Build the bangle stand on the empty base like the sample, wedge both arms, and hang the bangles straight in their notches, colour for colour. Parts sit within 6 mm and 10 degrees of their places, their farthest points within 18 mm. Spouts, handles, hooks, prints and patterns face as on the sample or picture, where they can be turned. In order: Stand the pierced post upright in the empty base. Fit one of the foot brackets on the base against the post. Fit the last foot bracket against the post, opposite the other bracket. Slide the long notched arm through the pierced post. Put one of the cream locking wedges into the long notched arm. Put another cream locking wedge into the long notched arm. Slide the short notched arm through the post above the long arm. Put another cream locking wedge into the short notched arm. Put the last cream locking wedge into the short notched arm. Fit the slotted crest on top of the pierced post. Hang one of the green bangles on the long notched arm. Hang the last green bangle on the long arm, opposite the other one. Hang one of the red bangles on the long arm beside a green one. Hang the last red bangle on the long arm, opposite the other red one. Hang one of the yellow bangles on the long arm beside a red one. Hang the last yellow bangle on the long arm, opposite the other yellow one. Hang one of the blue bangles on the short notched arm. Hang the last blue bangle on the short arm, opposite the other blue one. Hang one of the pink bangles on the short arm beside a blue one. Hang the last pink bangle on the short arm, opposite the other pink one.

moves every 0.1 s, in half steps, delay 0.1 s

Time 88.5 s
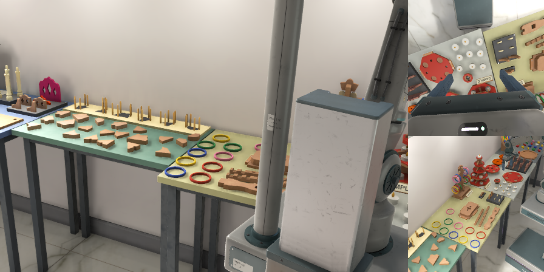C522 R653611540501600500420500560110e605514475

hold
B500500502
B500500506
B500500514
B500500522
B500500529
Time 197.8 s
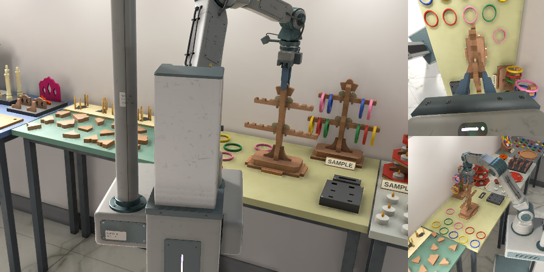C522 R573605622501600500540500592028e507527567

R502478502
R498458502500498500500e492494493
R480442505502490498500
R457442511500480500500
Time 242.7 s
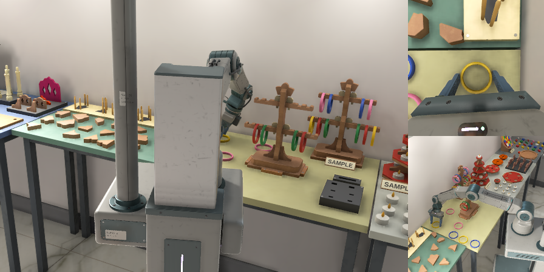C522 R524679688468594512533499594076e519585606

R500468500500500498496
R502464496495498490500
R503470490489498479500
R501474482486498473500
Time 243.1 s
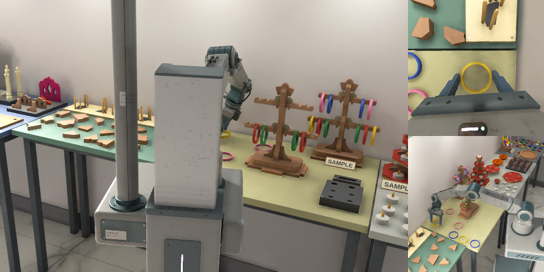C522 R524673687473596509532500595076e517581605

R502474470484496469500
R507476460484496467500
R509478455482496465500
R514480449480496465500
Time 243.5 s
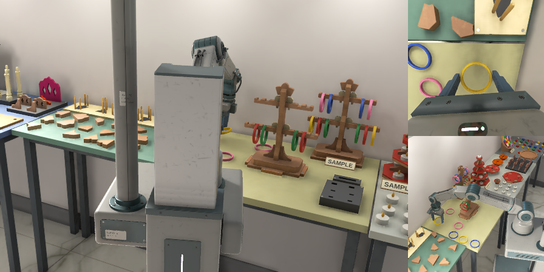C522 R525668681495600498531503595076e506575605

R514482447480496465500
R516482447480496465500
R514480447480496465500
R514478447480496465500
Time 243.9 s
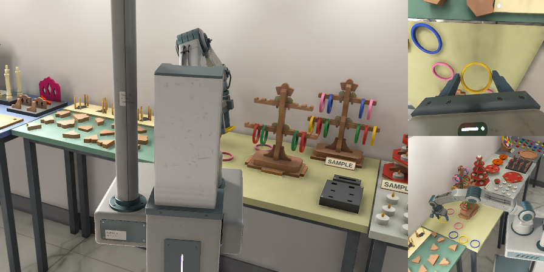C522 R528664670521597485529508595076e493570603

R514478447480498465500
R514476447480498465500
R512476447480496465500
R510474449480496465500
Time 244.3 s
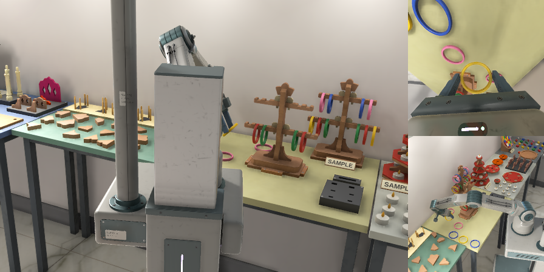C522 R531659659545585473530513594076e481568601

R508472448480498467500
R507472450480498467500
R507474450480498467500
R509478455478498464500
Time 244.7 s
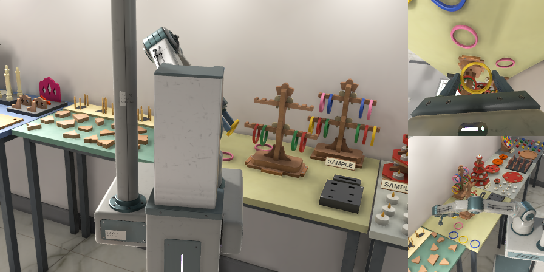C522 R532654648564568464532519593076e468570598

R513480457478498464500
R517484463480498467500
R520488471482498471500
R521494483486498477500
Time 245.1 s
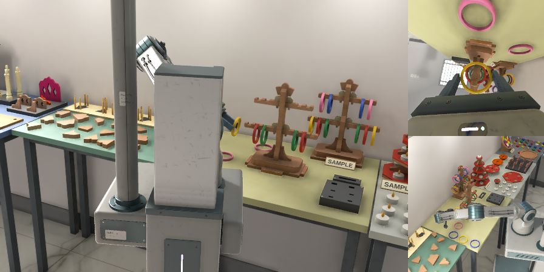C522 R535650640579544457536523590076e459577597

R517498491489498483500
R508498497
R502498498498500498500
hold
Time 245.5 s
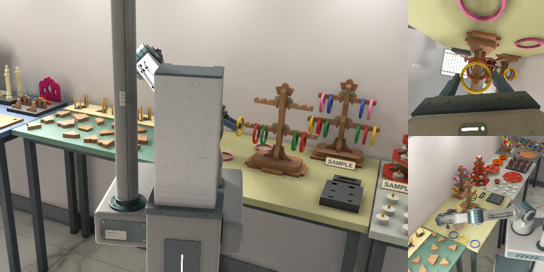C522 R538649638583533455538525589076e456583598

hold
R514502495
R527504488
R537504483
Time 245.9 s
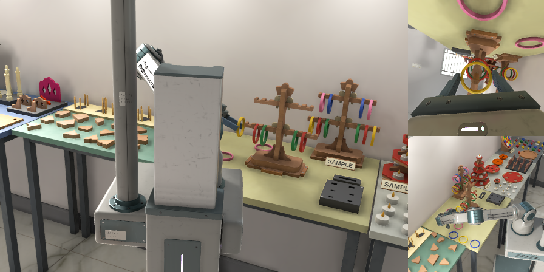C522 R540649637583533455538525589076e456583598

R537504485502500502500
R527508488
R514512495
R504514498
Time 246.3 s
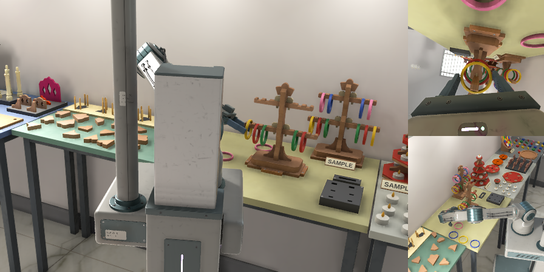C522 R546651634583534455538525589076e459582599

R500514500
R500510498
hold
hold
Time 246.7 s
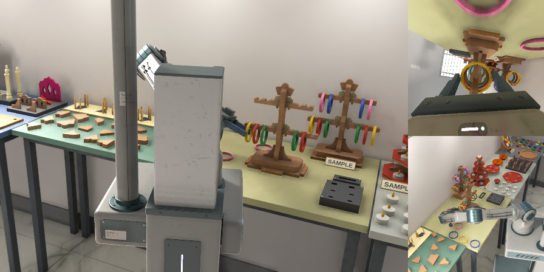C522 R546653634583534455538525589076e459584599

hold
R500500500500500500513
hold
hold
hold
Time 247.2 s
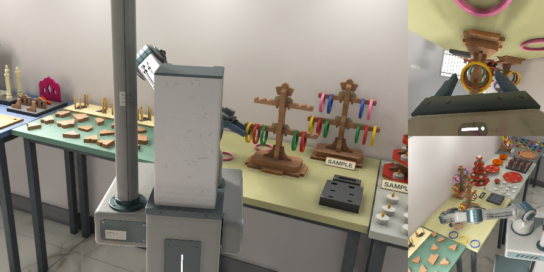C522 R546653634583534455538525589089e459584599

R492498505
R475496512
R457496517502500504500
R443496518505498510500
R435502512511498519500
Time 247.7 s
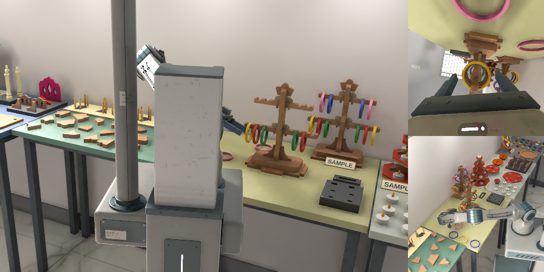C522 R541653636582535455538525589089e458584599

R428512499514496525500
R425522487518496529500
R423528479518496531500
R425530477518496531500
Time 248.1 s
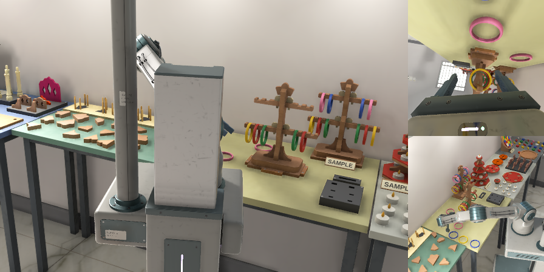C522 R527655636576552462531522592089e454574593

R425532479518494531500
R425530479520494531500
R423526479520494531500
R425524479520494531500
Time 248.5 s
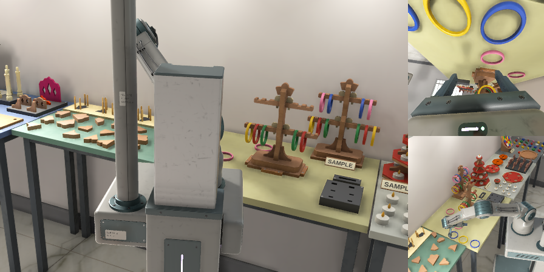C522 R511662632563573473523516596089e451561585

R423522481518494531500
R433522481518494529500
R445526482518494527500
R463528487514496523500
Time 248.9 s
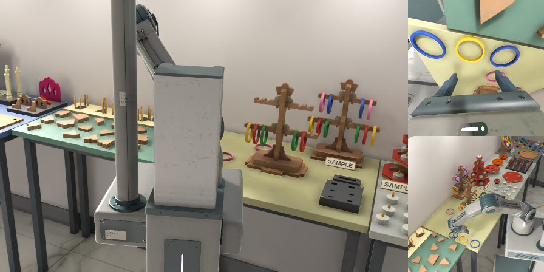C522 R495667628546588487515506599089e452550578

R482526493511498519500
R494518498507498511500
R500508498
hold
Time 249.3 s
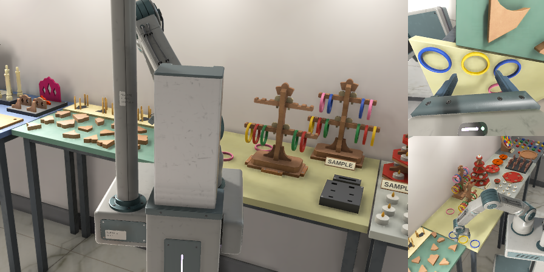C522 R490672626535594496513500599089e456547577

hold
hold
R500500500
R500502500
R500512500500500502500
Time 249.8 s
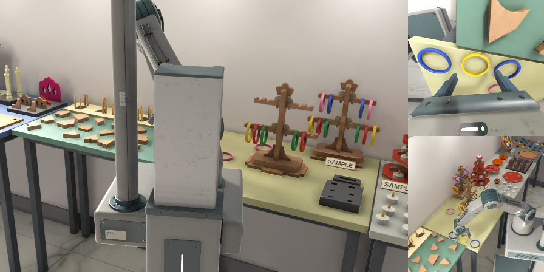C522 R490672626534594496512499599089e456547577

R500522500
R500528500
R500526500
R502522500
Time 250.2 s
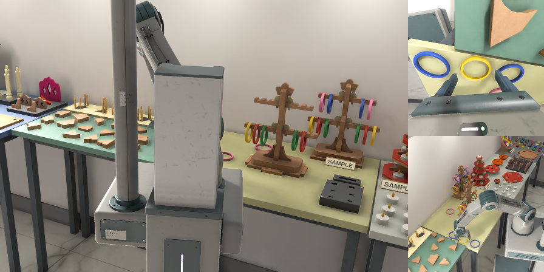C522 R490677626534594496512500599089e456549579

R502516500
R500510500
hold
hold
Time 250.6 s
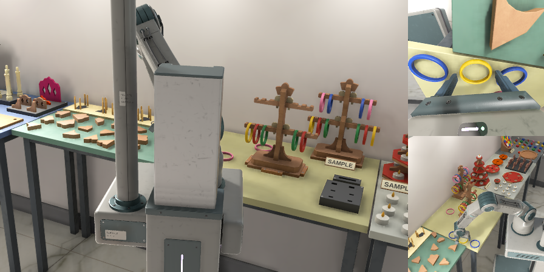C522 R490679626534594497513499599088e455551581

R498502500498500500496
hold
R500502500498500502496
R502500500500500502500
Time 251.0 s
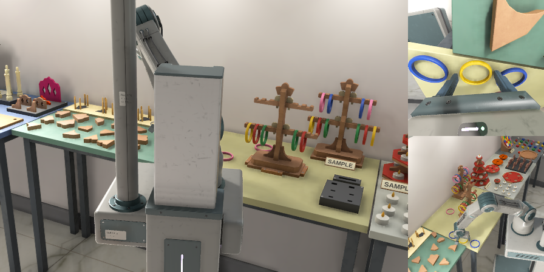C522 R490680626534594496513500599080e454552581

R500498500500500500496
hold
R500500500500500500496
hold
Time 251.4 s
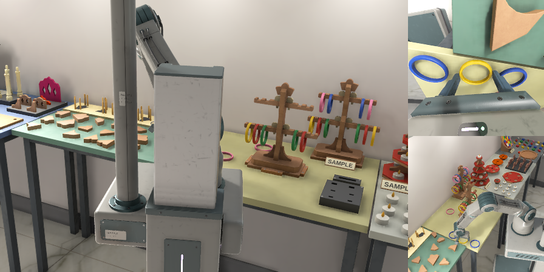C522 R490679626534594496513500599076e455552581

R500498500500500500496
R500482500
R502466500502500504500
R506456496505498512500
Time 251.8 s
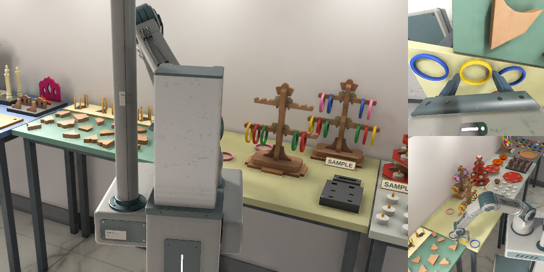C522 R490677626534594496513500599076e455551581

R515452489507498521500
R532438478508498529500
R548426469510496533500
R565426460512496533500
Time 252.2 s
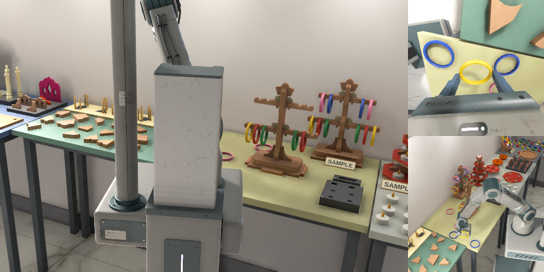C522 R495666623518598502511496599076e469538575

R573434457512498531500
R577448455510498529500
R581458454510496527500
R588470452510496525500
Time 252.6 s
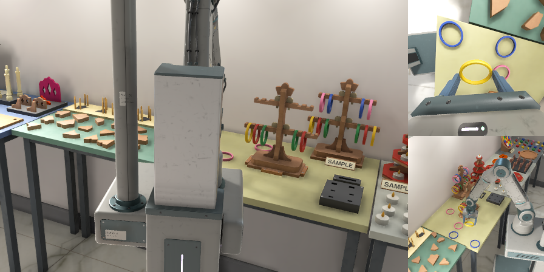C522 R510653614496599510510490599076e497522562

R592478452510498525500
R596490453510498523500
R598500453510498523500
R599510455510498523500e581520488
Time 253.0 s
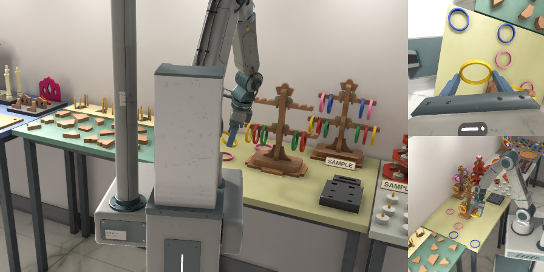C522 R530649604479596518511484598076e516519551

R603516459510498523500e584528496
R603524461511498521500
R601528465513498521500
R600532469513498521500
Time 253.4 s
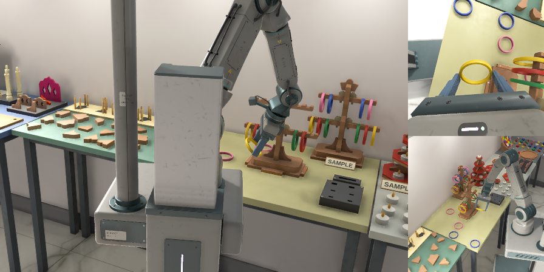C522 R551653595463590525512478597076e535525549

R602534475513498521500
R602534479513498521500
R603532485515498521500
R605530493515500521500
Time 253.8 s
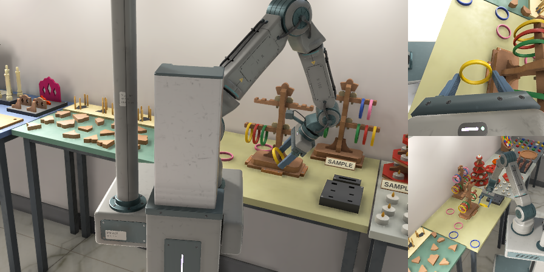C522 R573660590449580532514472595076e556538548

R604526501516500523500
R605512515518500525500
R604498527520500527500
R595476541522500530500
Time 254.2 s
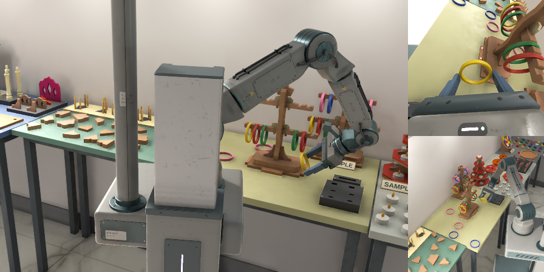C522 R595663591436565540520463591076e575558545

R583458552524502530500
R556442560524502528500
R530438562524502528500
R506452553520502523500
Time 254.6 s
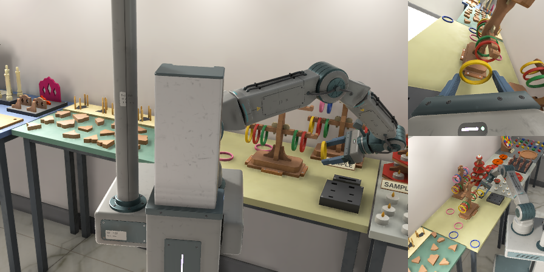C522 R610654601424543549528454584076e585580543

R494474534515502517500
R491486517509502509500
R493494508
hold
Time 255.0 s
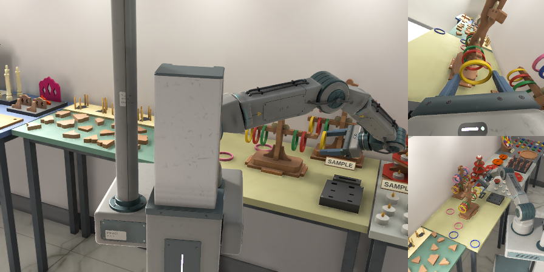C522 R609649607421530553534450579076e587587544

hold
R485500507
R469500514500498502500
R461500519
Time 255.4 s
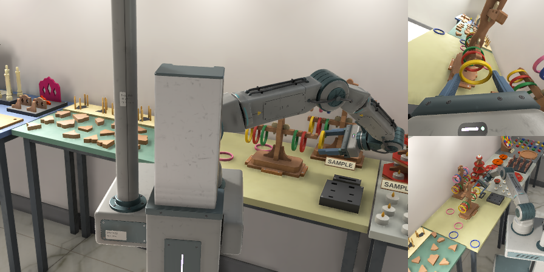C522 R607649608421530553534450579076e586586544

R463502517
R475508510
R488514503
R498518500
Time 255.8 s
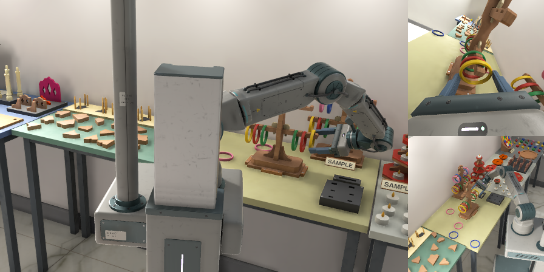C522 R601650611420529553534450580076e585582546

R500516498500502500500
hold
hold
hold
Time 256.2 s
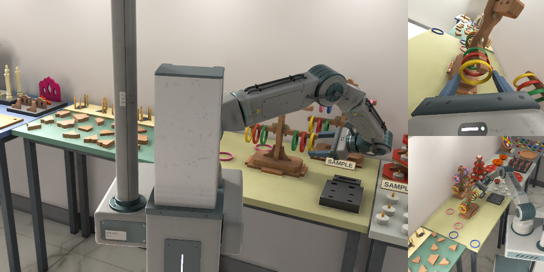C522 R601653611421529553535450579076e585583545

R498500500500500500513
hold
hold
hold
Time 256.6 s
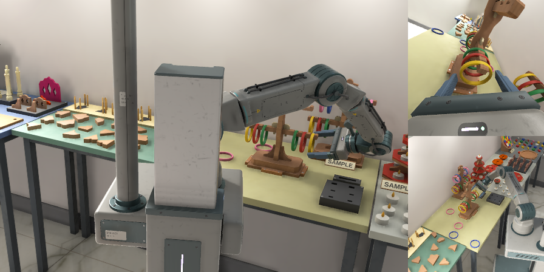C522 R600653611421529553535450579089e585583545

R504500498
R519498491
R535494480498500498500
R547488459497498492500
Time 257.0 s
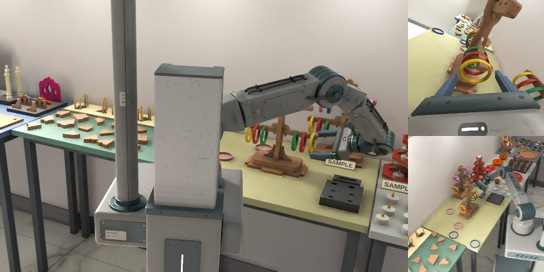C522 R603653609421530553535450579089e585584545

R542480441493496483500
R507474422490492477500
R466474413486490475500
R429480425486490477500
